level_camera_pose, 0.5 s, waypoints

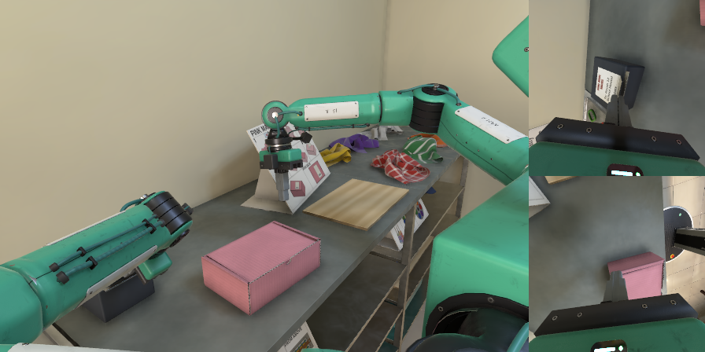R 36 361 875, 6 98 -19, 69 -18 -70, 0. L -286 399 616, -55 71 44, 57 70 -43, 0. Base. Camera 501, -1 33 94, 100 4 0
R509590469506598481569482430000 L428600404445571544557570457000 B500500500

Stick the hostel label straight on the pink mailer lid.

L427586406445571544557570457000
